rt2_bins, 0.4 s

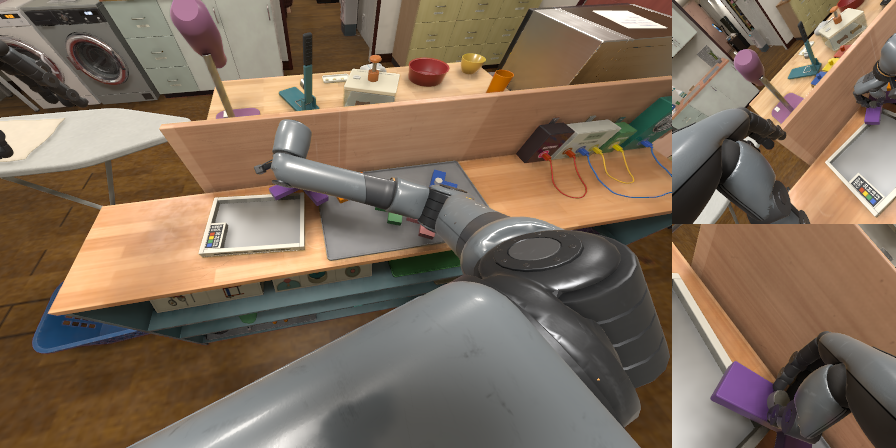R 627 -108 102, -3 -6 -100, 100 5 -3, 15, tips 17 30 123, 25 61 124, 6 61 124, -13 42 57. L 553 223 423, 1 0 -100, -86 51 0, 96, tips 17 13 122, 29 -106 123, 6 -107 125, -18 -107 121. Camera 116 -29 601, 50 -23 -83, -42 -91 0

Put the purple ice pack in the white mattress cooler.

0 129 153 123 122 125 70 254 128 128 128 128 128 128 128 128 128 128 128 128 128 128 128 128 128 128 0 128 128 128 128 128 128 128 128 128 128 128 128
